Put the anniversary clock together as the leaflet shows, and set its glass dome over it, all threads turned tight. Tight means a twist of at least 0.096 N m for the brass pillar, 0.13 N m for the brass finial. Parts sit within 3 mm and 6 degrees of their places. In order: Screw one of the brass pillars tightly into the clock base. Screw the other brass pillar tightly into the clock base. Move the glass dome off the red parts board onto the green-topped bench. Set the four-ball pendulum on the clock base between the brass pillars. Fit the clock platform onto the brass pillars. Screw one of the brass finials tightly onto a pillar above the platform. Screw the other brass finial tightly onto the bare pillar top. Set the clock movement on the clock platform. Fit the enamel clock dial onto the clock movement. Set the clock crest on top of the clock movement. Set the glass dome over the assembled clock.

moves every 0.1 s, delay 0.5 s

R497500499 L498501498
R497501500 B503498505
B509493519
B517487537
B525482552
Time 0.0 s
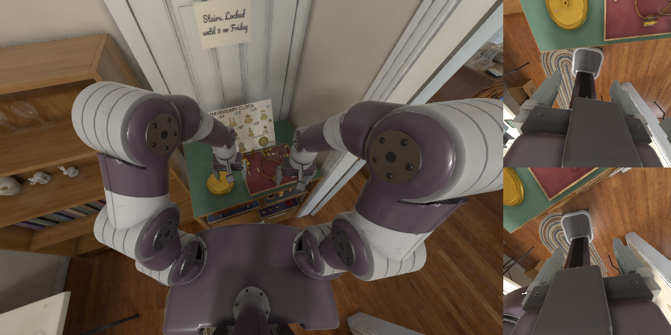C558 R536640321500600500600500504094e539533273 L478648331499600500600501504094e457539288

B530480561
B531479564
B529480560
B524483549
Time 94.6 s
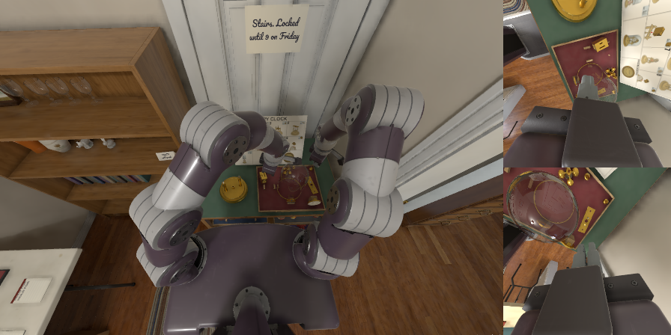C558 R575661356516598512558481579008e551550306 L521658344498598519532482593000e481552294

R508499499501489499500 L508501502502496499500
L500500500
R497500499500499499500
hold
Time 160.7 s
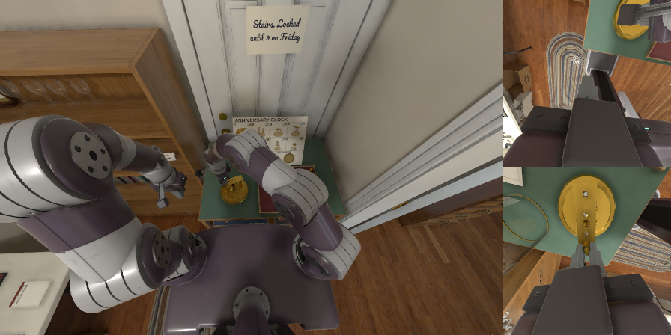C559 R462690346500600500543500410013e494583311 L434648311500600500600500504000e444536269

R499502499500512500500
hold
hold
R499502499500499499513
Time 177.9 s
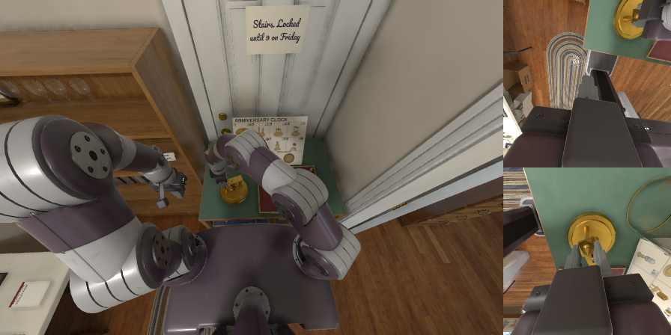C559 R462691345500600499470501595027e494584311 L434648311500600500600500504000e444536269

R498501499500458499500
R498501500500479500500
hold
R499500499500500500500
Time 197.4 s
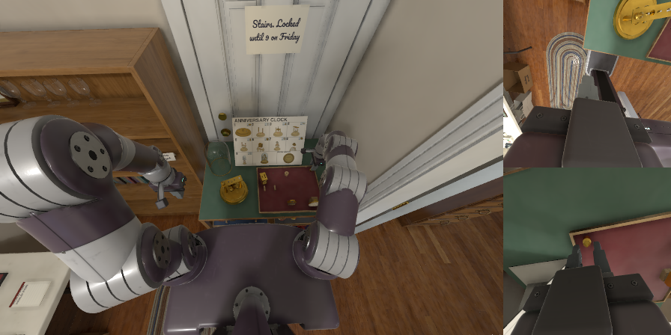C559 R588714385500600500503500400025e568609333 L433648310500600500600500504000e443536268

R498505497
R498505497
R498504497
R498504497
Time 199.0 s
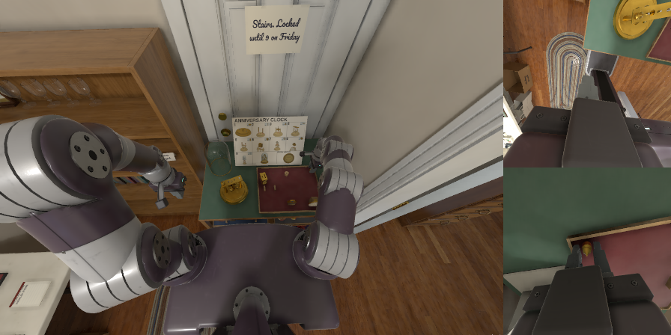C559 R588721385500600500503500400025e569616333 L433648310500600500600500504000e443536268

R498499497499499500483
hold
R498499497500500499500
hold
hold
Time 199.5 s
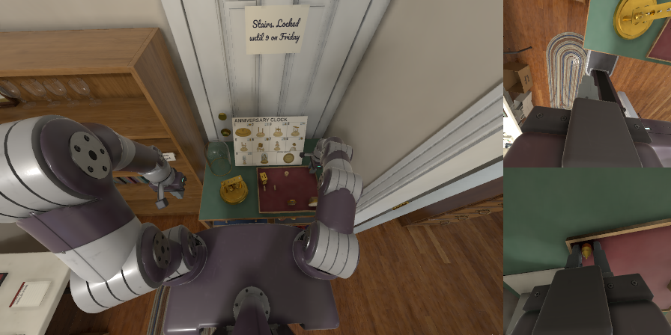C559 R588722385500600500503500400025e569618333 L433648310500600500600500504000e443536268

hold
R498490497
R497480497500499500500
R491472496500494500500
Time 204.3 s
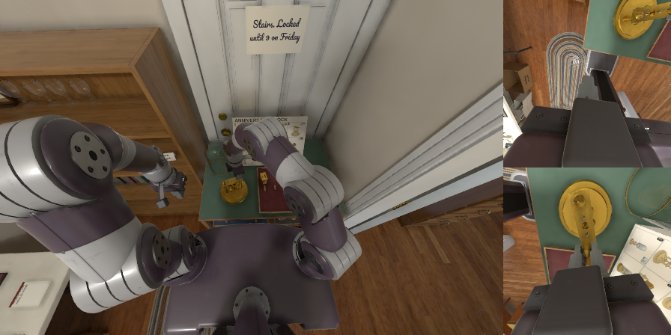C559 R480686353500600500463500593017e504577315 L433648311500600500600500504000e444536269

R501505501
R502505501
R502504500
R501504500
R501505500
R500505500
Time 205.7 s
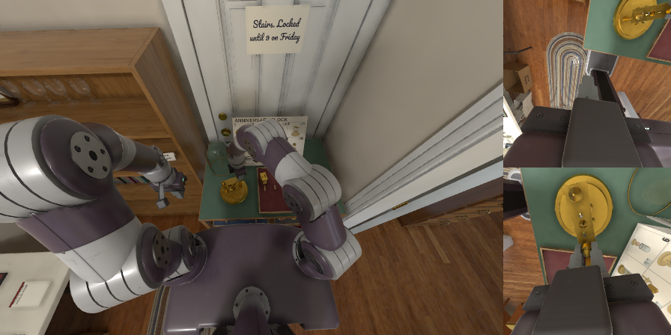C559 R482692354500600500463500593017e505580317 L433648310500600500600500504000e444536268

hold
hold
hold
L498501498
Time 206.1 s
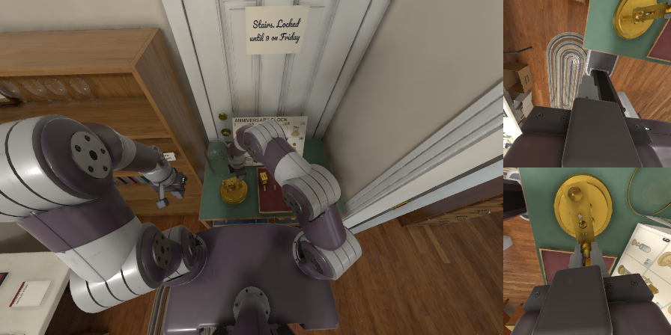C558 R482692355499600500463499593017e504581318 L433648311500600500600500504000e444537269

R498500498500510500500
R498500498500530500500
R499500499500546500500
R499500499500553500500
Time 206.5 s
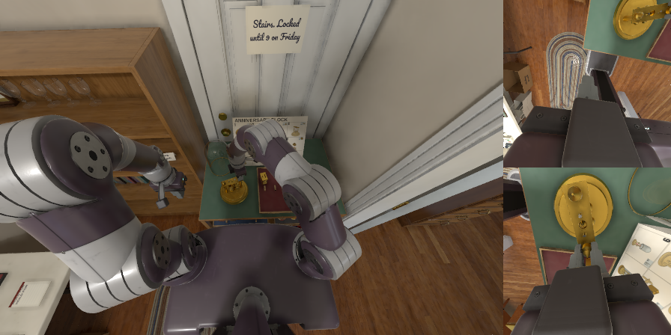C559 R482692354500600500463500593017e505581317 L434648310500600500600500504000e444536268

R498500499500554500500
R498500499500553500500
R499500499500553500500
R499500499500553500500
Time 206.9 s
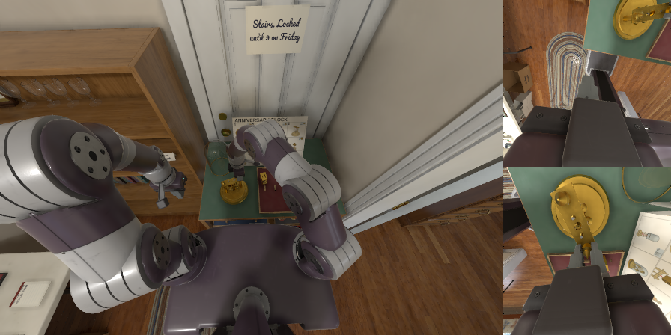C559 R482692354500600500501500600017e504580317 L434648310500600500600500504000e444536268

R499500500500547500500
R499500500500533500500
R499500500500522500500
R499500500501518500500
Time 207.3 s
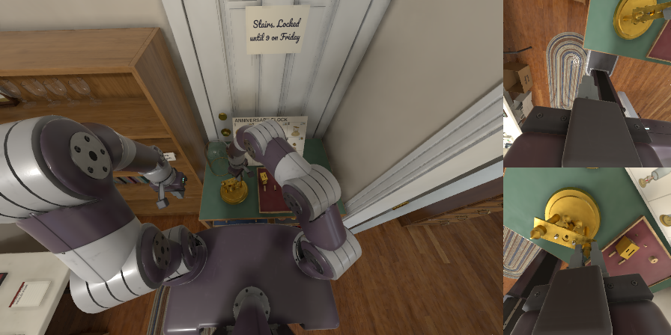C559 R482692354500600500573500569017e504581317 L434648310500600500600500504000e444536268

R499500500501518500500
R499500500500518500500
R499500500500524500500
R499500500500538500500
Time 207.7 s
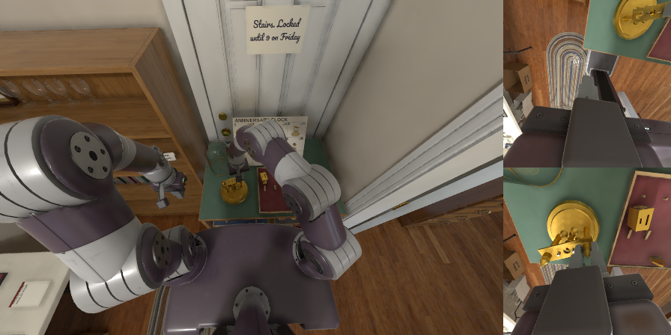C558 R482692354500600500597500526017e505581317 L434648311500600500600500504000e444536269

R500500500501549500500
R500500500501553500500
R500500500500553500500
R500500500500553500500
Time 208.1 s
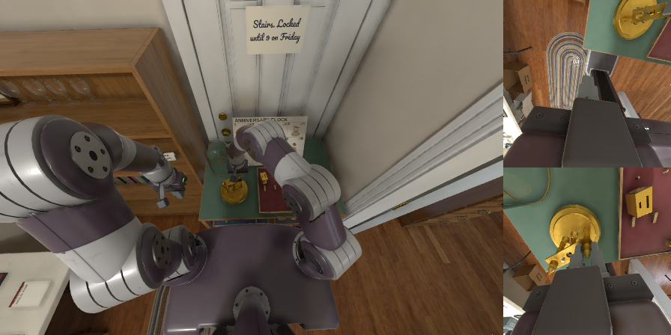C559 R482692354500600500600500492017e505581317 L434648311500600500600500504000e444536269

R500500499501553500500
R500500499501553500500
R500500499500553500500
R500500499500554500500
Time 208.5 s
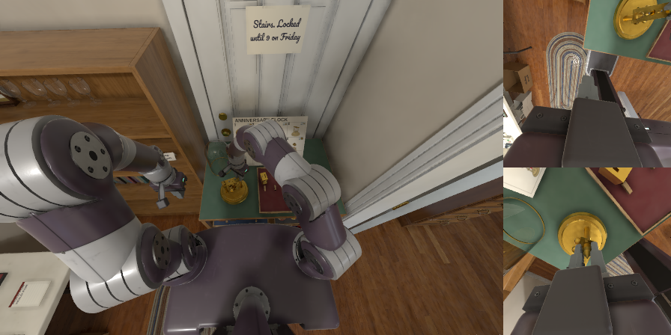C559 R482692354500600500574500433017e505581317 L434648311500600500600500504000e445536269

R500500499500544499500
R500500498500523499500
hold
hold
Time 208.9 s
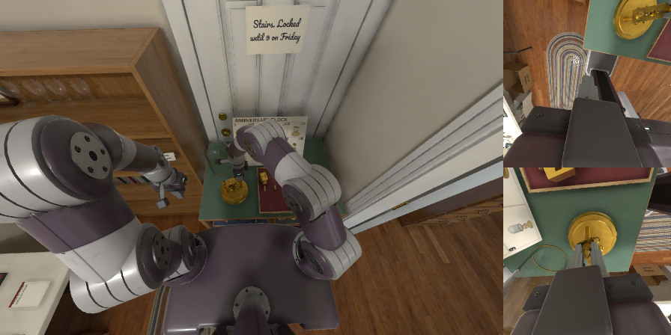C559 R482692354499600500495500400017e505581317 L434648310500600500600500504000e444536268

R499500499500500500500
hold
hold
hold
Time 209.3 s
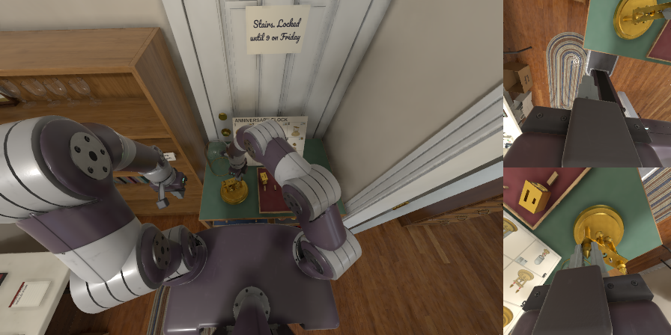C559 R482692354500600500456500410017e505581317 L434648310500600500600500504000e444536268

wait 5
R499501499500500500510
hold
hold
hold
R499498498500495499500
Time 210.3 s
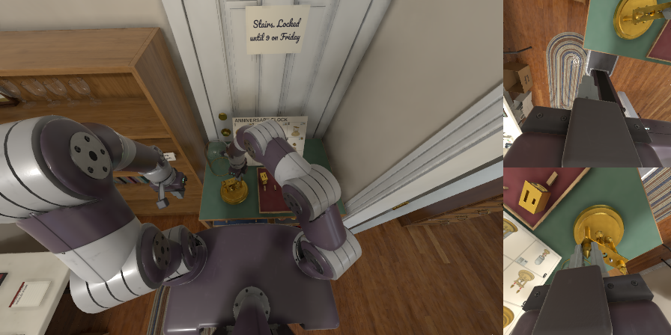C559 R482692354499600500456500410017e505581317 L434648310500600500600500504000e444536268

R499495498500487499500
R499495499500475500500
R499497499500461500500
R499500499500452499500
R499501499500448499500
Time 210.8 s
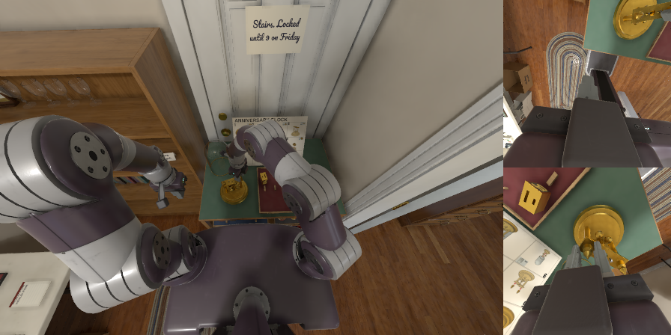C559 R482692354499600500456500410027e504581317 L434648310500600500600500504000e444536268

R498501499500448500500
R498500499500449500500
R499500499500448499500
R499501499500448499500
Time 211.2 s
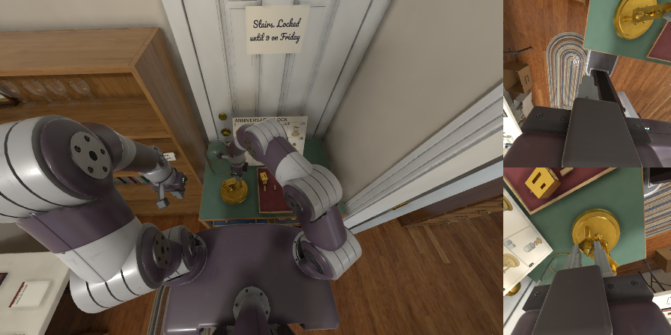C559 R482690354500600500500500400027e505579316 L434648310500600500600500504000e444536268

R499501499500448500500
R498501499499448500500
R498500499500449499500
R499500499500449499500
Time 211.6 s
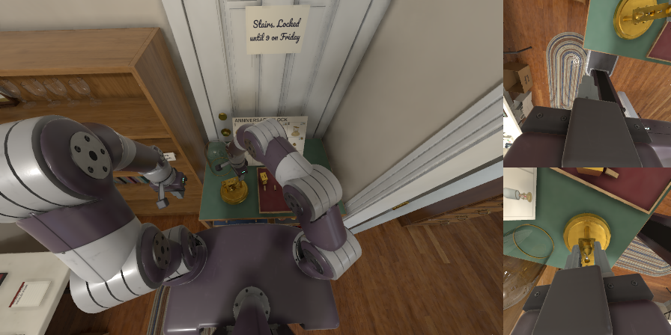C559 R482690354500600500569500428027e505579316 L434648310500600500600500504000e444536268

R499501498500448500500
R499501499500448500500
R499501499500448499500
R499501499500449499500
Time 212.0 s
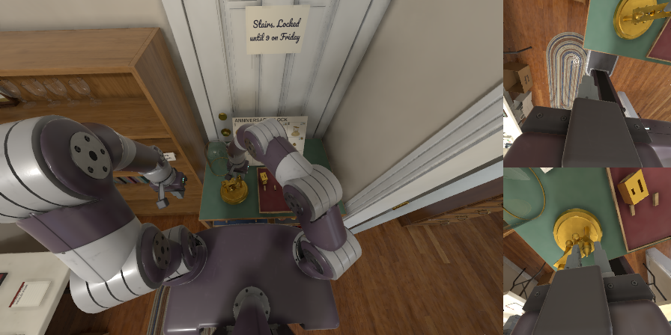C559 R482690354500600500600500497027e505579316 L434648310500600500600500504000e444536268

R498501499500448500500
R498500499500448500500
R499500499500448499500
R499501499500449499500
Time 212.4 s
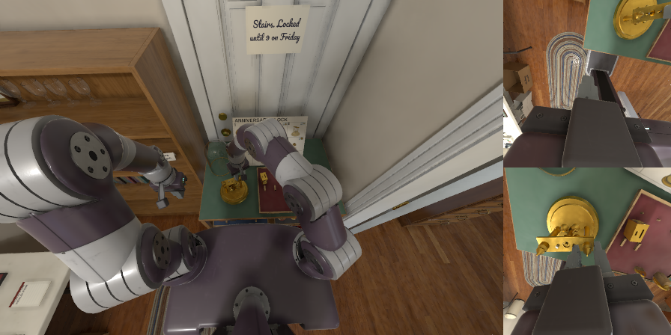C559 R482690354500600500580500560027e505579316 L434648310500600500600500504000e444536268

R498501499500448500500
R498501499500448500500
R499500499500448500500
R499500499500448500500
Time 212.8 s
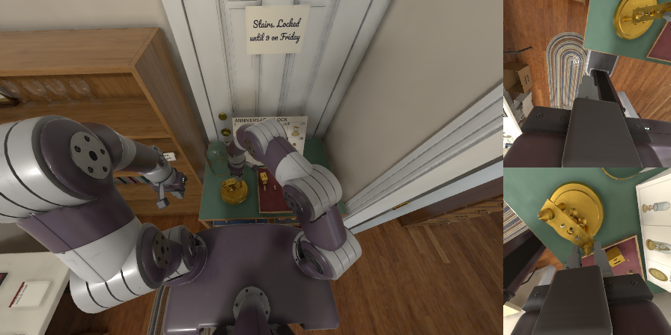C559 R482690354500600500515500599027e505579316 L434648310500600500600500504000e444536268

R499501499501448500500
R499501499501449500500
R498501499500460500500
R498500499500481500500
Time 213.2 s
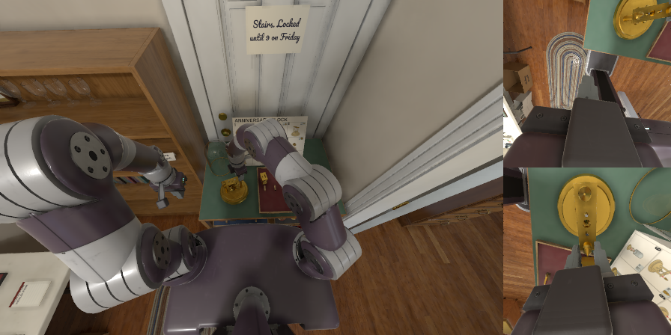C559 R482690354500600500442500581027e505579316 L434648310500600500600500504000e444536268

R499501499500495500500
hold
R499501499500501500481
hold
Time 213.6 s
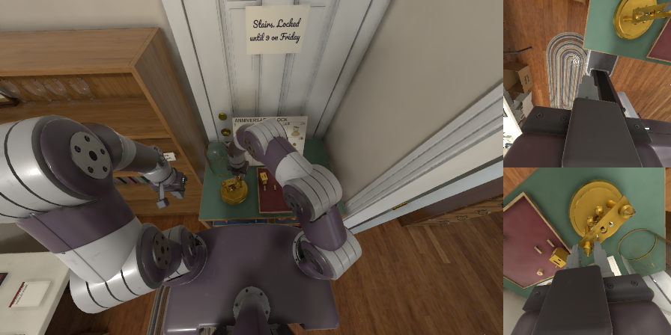C559 R482690354500600500401500510027e505579316 L434648310500600500600500504000e444536268

R499500498500500499500
hold
R499501499500512500500
R499501499500535500500
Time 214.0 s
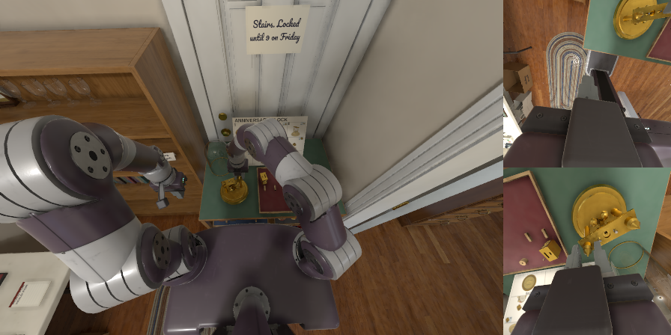C559 R482690354500600500400500500027e505579316 L434648310500600500600500504000e444536268

R499501498500550500500
R499501498500555500500
R499501499500556500500
R499501499500556500500
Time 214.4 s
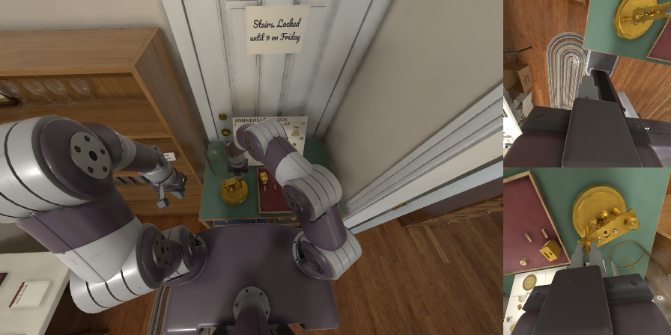C559 R482690354500600500400500502014e505579316 L434648310500600500600500504000e444536268

R499501499500556500500
R499501499500556500500
R499501499500555500500
R499501499500556500500
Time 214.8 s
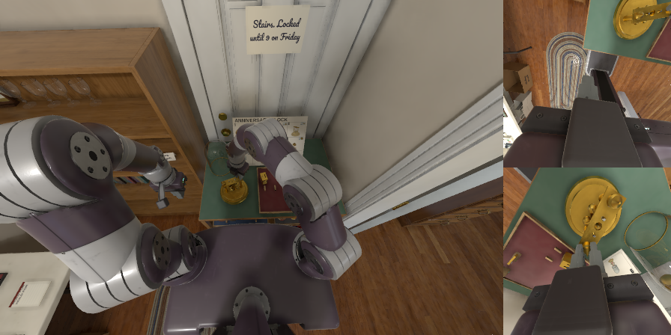C559 R482690354500600500420500560014e505579316 L434648310500600500600500504000e444536268

R499501499500547500500
R499501499500533500500
R499501499500523500500
R499501499500519500500
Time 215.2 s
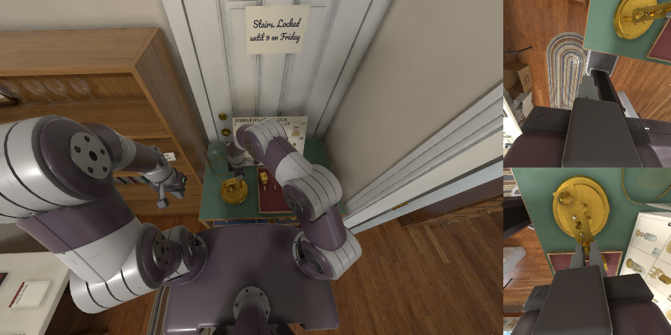C559 R482690354500600500491500600014e505579316 L434648310500600500600500504000e444536268

R499501499500518500500
R499501499501518500500
R499501499501526500500
R499501499500541500500
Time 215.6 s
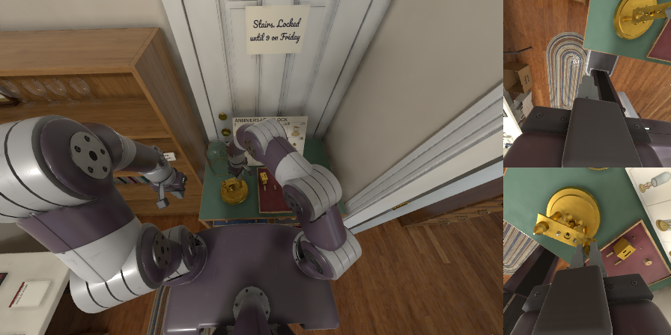C559 R482690354500600500555500583014e505579316 L434648310500600500600500504000e444536268

R499501499500552500500
R499501499500556500500
R499501499500556500500
R499501499500556500500
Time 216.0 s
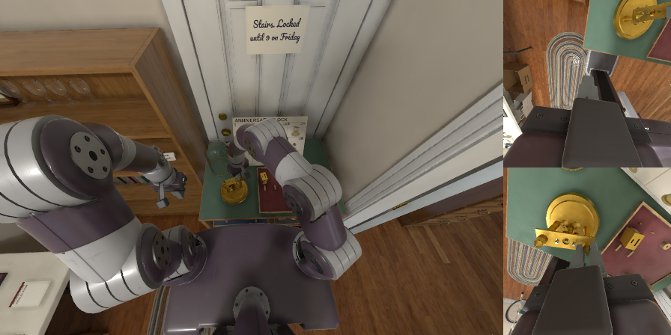C559 R482690354500600500579500561014e505579316 L434648310500600500600500504000e444536268

R499501499500547500500
R499501499500533500500
R499501499501522500500
R499501499501519500500
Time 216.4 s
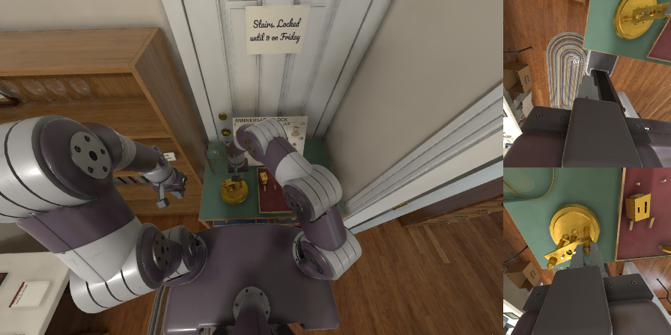C559 R482690354500600500600500500014e505579316 L434648310500600500600500504000e444536268

R499501499500518500500
R499501499500518500500
R499501499500527500500
R499501499500541500500
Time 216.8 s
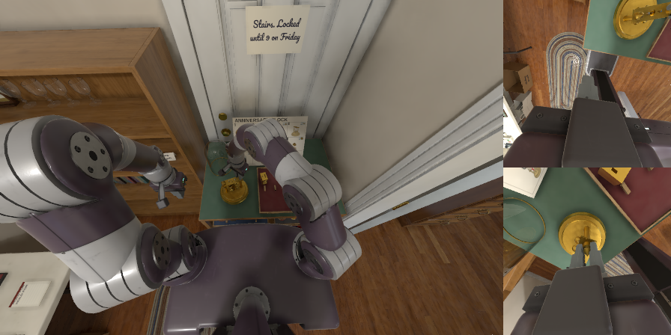C559 R482690354500600500575500434014e505579316 L434648310500600500600500504000e444536268

R499501499500551500500
R499501499500555500500
R499501499501556500500
R499501499501556500500
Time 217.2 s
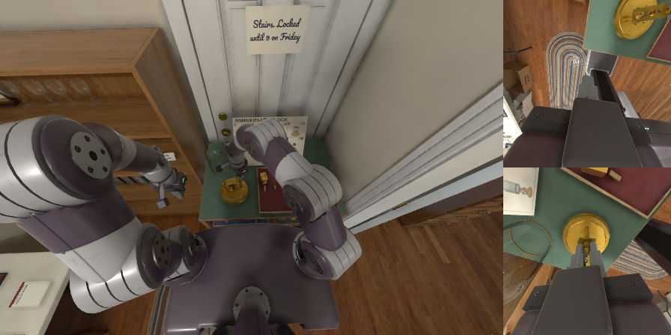C559 R482690354500600500553500415014e505580316 L434648310500600500600500504000e444536268

R499501499500543500500
R499501499500521500500
hold
hold
